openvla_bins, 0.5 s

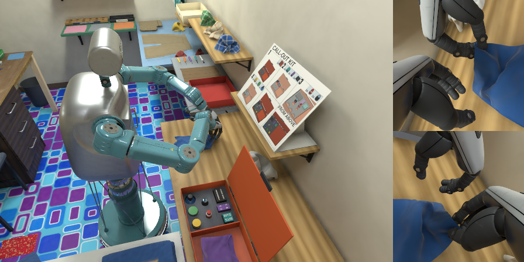R 98 35 1374, -2 76 65, 73 -43 53, 0, tips 17 45 122, 23 56 124, 4 55 124. L 85 -29 1448, 7 65 76, -90 -28 32, 31, tips 15 -24 125, 21 -70 125, 4 -70 125. Base. Camera 1012, 0 -75 -66

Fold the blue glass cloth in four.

128 128 128 128 128 128 0 128 128 128 128 128 128 128 128 128 127 113 126 104 113 130 123 128 135 128 128 122 128 128 122 128 128 128 128
